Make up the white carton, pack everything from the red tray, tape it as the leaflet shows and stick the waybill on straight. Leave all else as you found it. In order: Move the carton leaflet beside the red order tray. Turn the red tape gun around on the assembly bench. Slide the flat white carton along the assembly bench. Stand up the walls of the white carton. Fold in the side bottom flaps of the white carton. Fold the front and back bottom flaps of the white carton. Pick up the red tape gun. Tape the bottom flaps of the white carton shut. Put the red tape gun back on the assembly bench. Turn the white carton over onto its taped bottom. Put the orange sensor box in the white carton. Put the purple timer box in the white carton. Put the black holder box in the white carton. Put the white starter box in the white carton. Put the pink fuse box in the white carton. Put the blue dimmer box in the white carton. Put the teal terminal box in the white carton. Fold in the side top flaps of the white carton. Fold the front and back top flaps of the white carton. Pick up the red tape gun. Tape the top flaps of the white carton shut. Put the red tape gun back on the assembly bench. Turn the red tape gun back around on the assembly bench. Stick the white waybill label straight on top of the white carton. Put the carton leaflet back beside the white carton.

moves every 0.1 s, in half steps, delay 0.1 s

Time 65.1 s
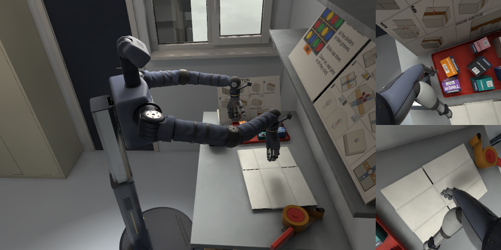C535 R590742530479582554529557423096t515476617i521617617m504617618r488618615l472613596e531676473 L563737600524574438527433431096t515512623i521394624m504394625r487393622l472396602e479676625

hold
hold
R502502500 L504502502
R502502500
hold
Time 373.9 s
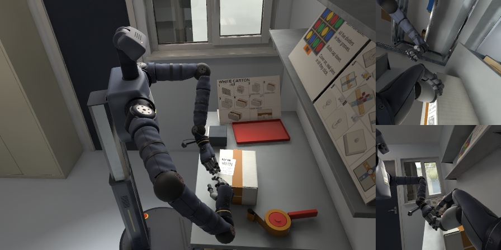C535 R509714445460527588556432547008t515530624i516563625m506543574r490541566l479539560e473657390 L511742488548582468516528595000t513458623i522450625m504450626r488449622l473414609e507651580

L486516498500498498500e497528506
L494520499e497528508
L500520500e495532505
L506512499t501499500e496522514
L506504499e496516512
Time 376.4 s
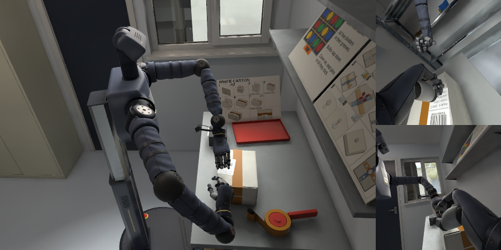C535 R509714445460527588556432547008t515530624i516563625m506543574r490541566l479539560e473657390 L521733488501597476501524597000t513457623i522449625m504449626r488449622l473414609e506648586

L512534500500500502500e496542501
L503528504e498534502
L507512523e495520524
L510510546t501494498i499506498m500504498e490522547
L514510560t502487495i498510496m500507497e487522557
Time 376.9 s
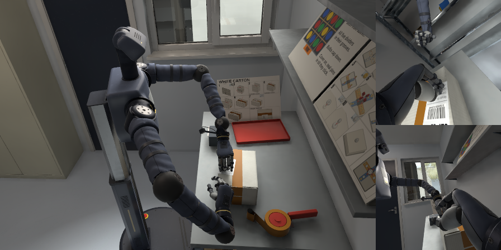C535 R508714445460527588556432547008t515530624i516563625m506543574r490541566l479539560e473657390 L524738493500597475501525597000t514455622i522449626m504448626r488449622l473414609e505656591

L516510565t503485494i498512495e482524560
L516510565e480522558
L516508561m501507497e479522554
L524510549e483524536
L532510532
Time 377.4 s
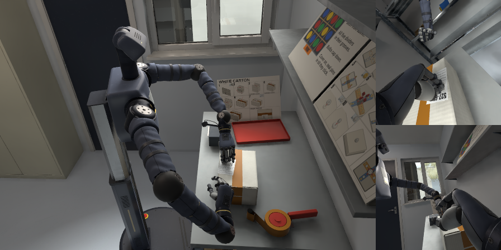C535 R508714445460527588556432547008t515530624i516563625m506543574r490541566l479539560e473657390 L529738507500597475501525597000t513453622i522450625m504448626r488449622l473414609e501661604

L533508506
L527508479
L512508457e509518461
L495508445e509514459
L484508439
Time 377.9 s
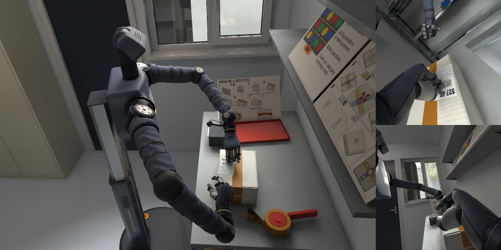C535 R509714445460527588556432547008t515530624i516563625m506543574r490541566l479539560e473657390 L533738501500597475501525597000t514453622i522450625m504450625r488449622l473414609e502665599

L480508439
L479506441
L481498447
L482468469
L485438492
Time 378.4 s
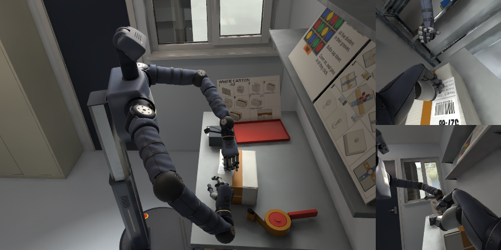C535 R509714445460527588556432547008t515530624i516563625m506543574r490541566l479539560e473657390 L529736487499597476501524597000t514453622i522450625m504450625r488449622l473414609e505661589

L491448505e507446509
L493480505e504474501
Le500496502
hold
hold
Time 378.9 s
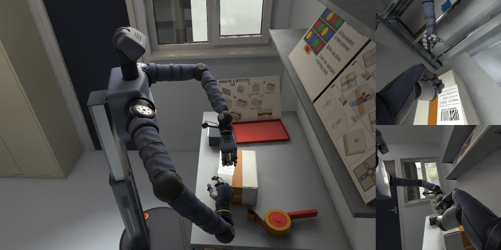C535 R509714445460527588556432547008t515530624i516563625m506543574r490541566l479539560e472657390 L527729488500597476501524597000t514453622i522450625m504450626r488449622l473414609e505655590

L500500500t503490496i498509496m500504497
Lt502499500i499504499m500502499
L500498502t501503501i499501500m500501500
Lt501503500
hold
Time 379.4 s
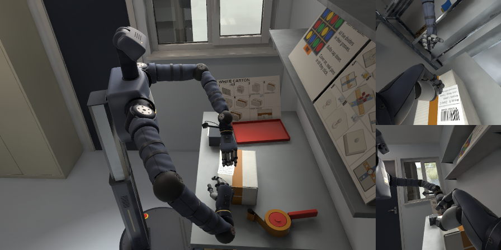C535 R509714445460527588556432547008t515530624i516563625m506543574r490541566l479539560e473657390 L527729488500597475501525597000t514456623i522449626m504449626r488449622l473414609e505655591

hold
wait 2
Lt501505502i501496501m500495501r499495501l500498500
Lt500522504i502481503m499474504r498478504l499492498
Lt499544503i503455502m498456503r499456502l500488496
Lt501543500i501449498m500456500r500458500l499486494
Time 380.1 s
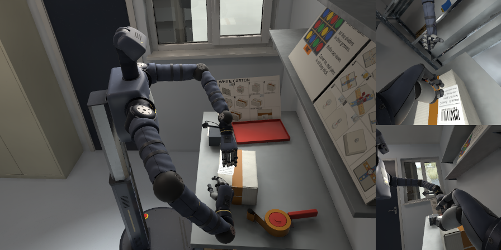C535 R509714445460527588556432547008t515530624i516563625m506543574r490541566l479539560e473657390 L528729488500597475501525597033t513477627i524432629m503426630r486427626l472406607e505655591

Lt502532497i499463495m501473497r501469497
Lt502519496i497483495r501484497l500494497
Lm501492497r501491498
Lt500504499i499498500
hold
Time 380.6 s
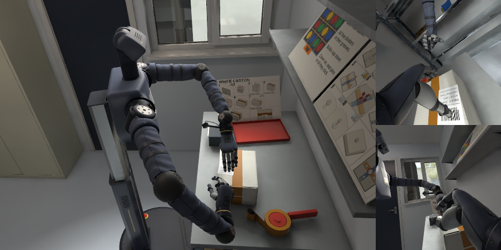C535 R509714445460527588556432547008t515530624i516563625m506543574r490541566l479539560e473657390 L528729488500597475501525597096t515513623i522394624m504395626r488394622l472396602e505655591

hold
hold
L476490513493508489500
L452482526487516476500
L441478533485520472500
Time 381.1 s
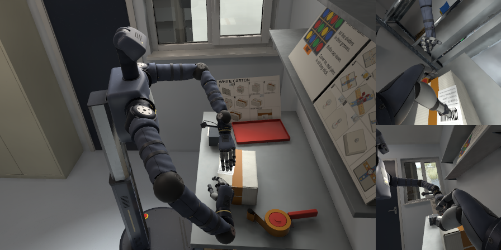C535 R509714445460527588556432547008t515530624i516563625m506543574r490541566l479539560e473657390 L523727490506596471509528595096t515512623i521395624m504394625r488393622l472396602e504654596

L439482534485520472500
L437498532483520472500
L436520530483520472500
L436546530485518474500
L444564527487516478500
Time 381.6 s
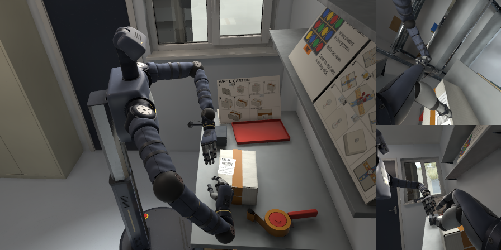C535 R509714445460527588556432547008t515530624i516563625m506543574r490541566l479539560e473657390 L506731499525585454536536586096t515512623i522395624m504394625r488393622l472396602e497663612

L467582518492510487500e440620531
L495594507497504494500e441616504
L510598499e443608487
L517596496e447594477
L529568496
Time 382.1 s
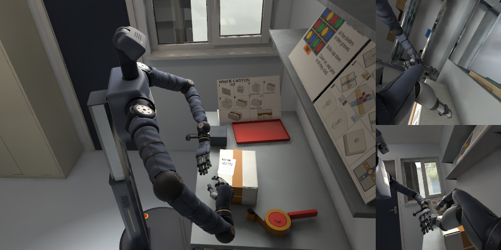C535 R509714445460527588556432547008t515530624i516563625m506543574r490541566l479539560e473657390 L505753500527583451540537584096t515512623i522395624m504394625r488393622l472396602e482692613

L539538495
L545516494
L543508495
L537502497
L534500498
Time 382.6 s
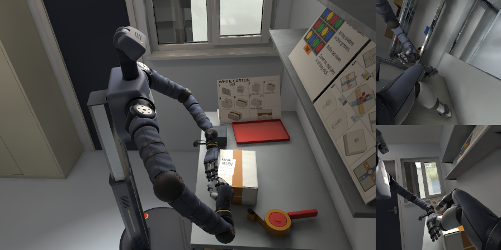C535 R509714445460527588556432547008t515530624i516563625m506543574r490541566l479539560e473657390 L516758499527583451540537584096t516512623i522395624m504394625r488393622l473395602e480699607

L543498497
L553498497500498500500e517496474
L559498496500496500500
L561500498l498500500
L559500498
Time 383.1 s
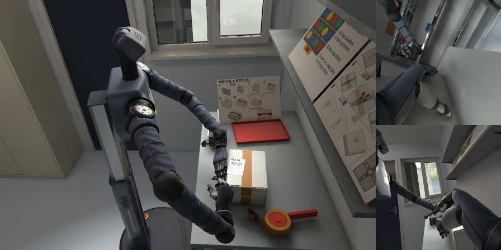C535 R509714445460527588556432547008t515530624i516563625m506543574r490541566l479539560e473657390 L531758498528583451539537584096t515512623i522395624m504394625r488393622l473395602e483699600

L559500498500496500500
L559500498l498500500
L559500498
L557500497500498500500l497500500e522484454
L551498496500496500500l497499500e522482454
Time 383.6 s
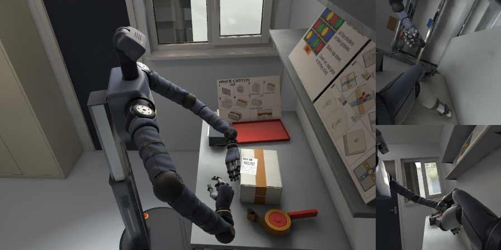C535 R509714445460527588556432547008t515530624i516563625m506543574r490541566l479539560e473657390 L544758497528583451537537585096t515512623i522395624m504394625r488393622l472395602e488697588

L543498497e515486460
L528498500
L496488503l500502501
L463470505
L449448507
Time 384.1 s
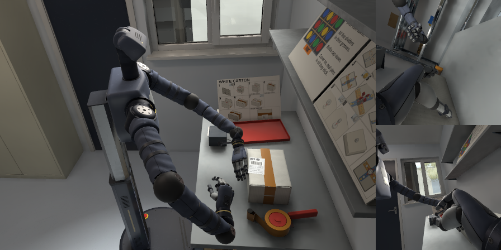C535 R509714445460527588556432547008t515530624i516563625m506543574r490541566l479539560e473657390 L547755497529583452536537586096t515512623i522395624m504394625r488393622l471396602e489695588

L453428506l501500500
L463414505e514452566
L471406502l501500500
L476402501
L476408501
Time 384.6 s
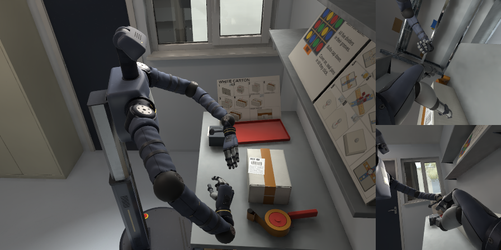C535 R509714445460527588556432547008t515530624i516563625m506543574r490541566l479539560e473657390 L538733498529583452536537586096t515512623i522395624m504394625r488393622l472396602e492683605

L484442502l500499500
L492480501
hold
hold
hold
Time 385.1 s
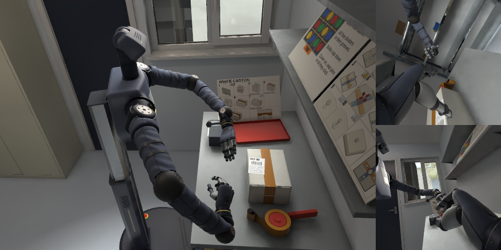C535 R509714445460527588556432547008t515530624i516563625m506543574r490541566l479539560e473657390 L536725498529583452536537586096t515512623i522395624m504394625r488393622l472397603e493679608

hold
hold
L500500500
hold
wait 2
Rt500499500i500502500m500500501
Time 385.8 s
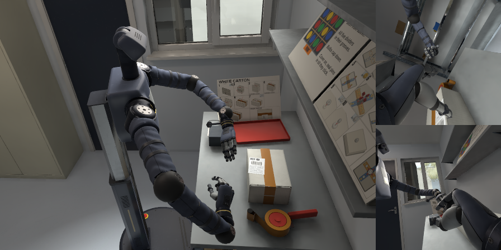C535 R509714445460527588556432547008t515530624i516563625m506543574r490541566l479539560e473657390 L536725498529583452536537585096t515512623i522395624m504394625r488393622l472397603e493679608

Rt499490502i500512502m500501512r500498505l500499501
Rt499475502i500526502m499510532r499499523l501497513
Rt500464500i503535500m498538547r496527550l499509538
Rt501467497i502527498m497559538r497561549l493541547
Ri502517496m499552518r498560530l491562530
Ri504507498m500526502r500542505l494552507
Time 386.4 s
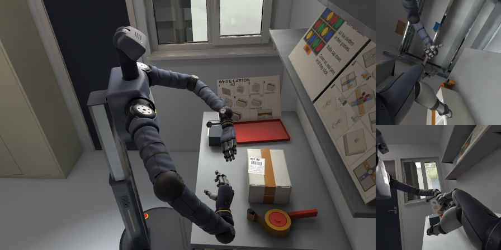C535 R509714445460527588556432547087t515493624i518601625m504588626r487578622l476561607e473657390 L536725498529583452536537585096t515512623i522395624m504394625r488393622l472397603e493679608

Rm501510499r501517498
Rl501511494
Rm500503500l500507496
Ri500504499
hold
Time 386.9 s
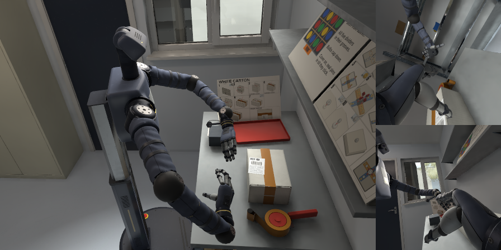C535 R509714445460527588556432547096t515488623i521602625m504606625r488606622l473601604e473657390 L536725498529583452536537585096t515512623i522395624m504394625r488393622l472397603e493679608

hold
hold
hold
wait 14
R523484543486508484500t500513501i500489501m500491500r500492500l500492504 L497490520e499484520
R545470587472514466500t500517501i500485501m500488500r500488500l500489505 L495478540e493478537
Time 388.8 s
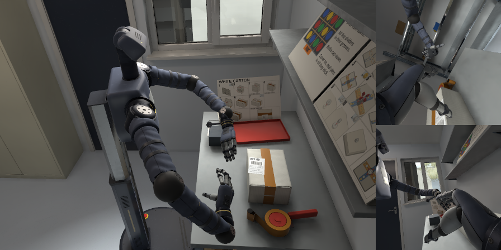C535 R512713451466535587553431549091t515495624i521599626m504601625r488602622l472598606e471656390 L535724501529583452536537586096t515512623i522395624m504394625r488393622l472397603e493678609

R553460608465516457500i500486500m500488500r500489500l500489505 L493470552
R552460612463518457500t499512500i500489500m500488500r500489500l500490502 L491472553
R552462610463520457500i500495500m500488500r500489500l500493501 L493472552
R553464606465520457500t500506500i500494500m500494500r500490500 L494472550
R555460602463522459500i500496500m500495500r500496500 L493470554
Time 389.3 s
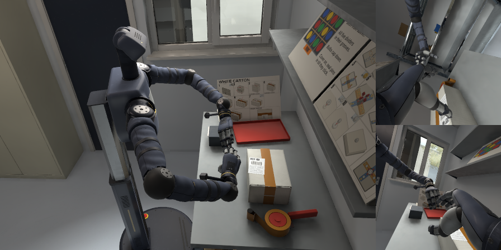C535 R526705476495567574537432564060t515510624i521585625m504585625r488586622l472585609e467650387 L534717513529583452536537585096t515512623i522395624m504394625r488393622l472397603e488673621

R556458600462524463500t500505500i500498500m500499500r500497500 L493466558e476472547
R549460587468522470500t501514499i500494500m500497500 L493468558
R541466572471520476500t500499500i500499500 L493472552
R538468563475520479500t500496500 L492476545
R539464559477520479500 L494474546
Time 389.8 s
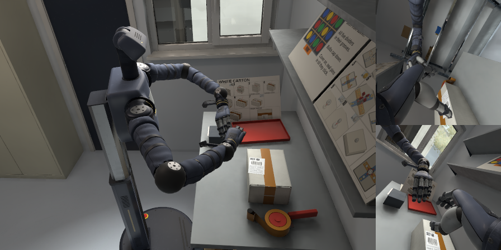C535 R540697497526583550534444576052t515514624i521581625m504582625r488583622l472585609e479645392 L532709527529583452536537585096t515512623i522395624m504394625r488393622l472397603e482668632

R537464555476520481500e574418548 L494472548
R537466553474520483500i500501500 L493470552
R541466558470522484500e577416578 L490466561
R554452567464528483500e581402607 L490456581e454472544
R560442566460534485500e574398629 L487446597e443466549
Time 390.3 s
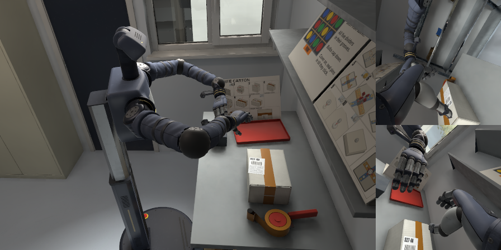C535 R552687511546586520542459581056t515512624i521582625m504582625r488583622l472585609e499622411 L530700543529583452536537586096t515512623i522395624m504394625r488393622l472397603e472663642

R559438558457536490500e554404630 L486442605e438466546
R555436541458534499500e533422617 L484442607e438470542
R552434521459530507500e516438597 L484440605e439470536
R546434500460524515500e504450577 L485440603
R541438477463520523500e494454560 L487440601
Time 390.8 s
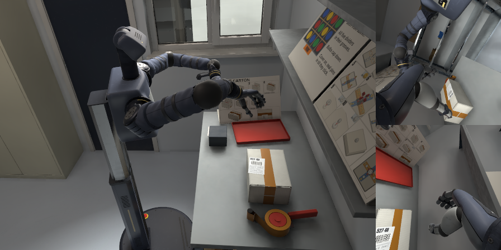C535 R567671517544586472565491576056t515512624i521582625m504582625r488583622l472585609e508602439 L526685571529582452536537585096t515512623i522395624m504394625r488393622l472397603e456655653

R534440456464514532500e491464539 L487440601
R523442432466506542500 L487444599
R513446415471498551500 L488448595
R507450402473492553500 L489452587
R504460410478492548500 L493460570
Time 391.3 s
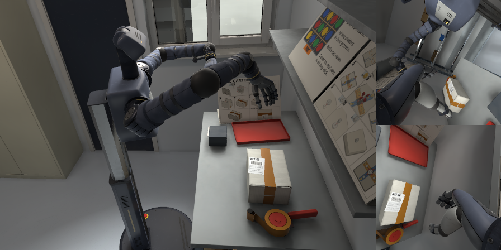C535 R571655498510583445561538569056t515512624i521582625m504582625r488583622l472585609e507599442 L522670597529582451536537585096t515512623i522395624m504394625r488393622l472397603e445650657

R502480450488496527500 L497478536
L500494512
hold
hold
R498500498 B500500501
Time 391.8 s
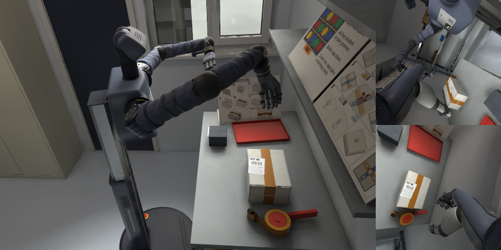C535 R571653492501581442555548568056t515512624i521582625m504582625r488583622l472585609e507600443 L522667602529583452536537585096t515512623i522395624m504394625r488393622l472397603e445649657

B500500504
R500500498 B499500510
B498500518
B498500524
R497498506 L496500503 B498500530
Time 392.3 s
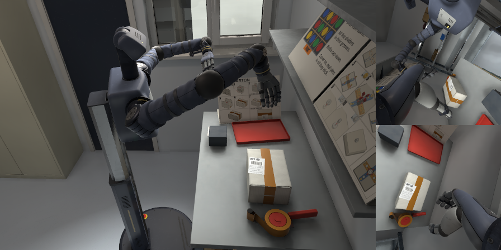C535 R572653500504581442551548571056t515512624i521582625m504582625r488583622l472585609e510600447 L516667608532583454531537587096t515512623i522395624m504394625r488393622l472397603e438649658

B498500536
B497500542
R500500500 L500500500 B496500547
R498500500500498500500 B496500552
B496500557
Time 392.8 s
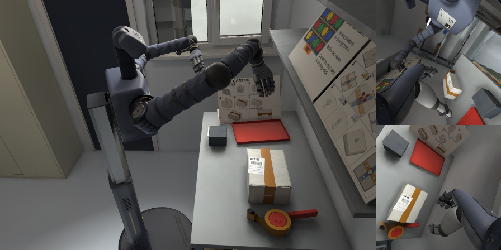C535 R571653526514581443538548579056t515512624i521582625m504582625r488583622l472585609e519600462 L498667623539583460516537591096t515512623i522395624m504394625r488393622l472397603e413649660

R498498502 L496500501 B495500562
L498500502 B494500566
B494500570
B494500574
R498500500 B494500577
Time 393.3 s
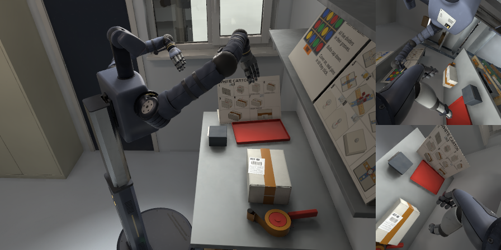C535 R561653565528581449517548586056t515512624i521582625m504582625r488583622l472585609e527600489 L466667640548583471492537593096t515512623i522395624m504394625r488393622l472397603e376649654

B494500580
L498500500 B494499583
L498500500500498500500 B493499585
B493499586
R498498498 B493499587
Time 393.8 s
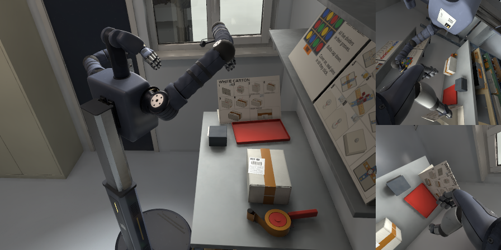C535 R536653606543581460489549587056t515512624i521582625m504582625r488583622l472585609e528600523 L423667648555583487464537585096t515512623i522395624m504394625r488393622l472397603e333649634

B493499588
B493499587
B494499587
B494499586
B493499585
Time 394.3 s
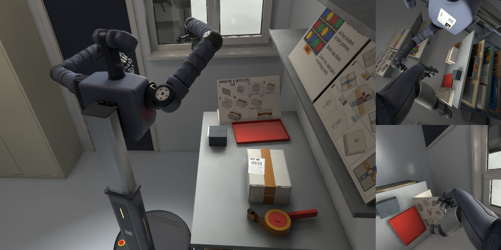C535 R499653639553581475462549579056t515512624i521582625m504582625r488583622l472585609e517600557 L378667643556583505438537569096t515512623i522395624m504394625r488393622l472397603e297649601

B493499583
B494499581
B494499578
B494499575
B494499571
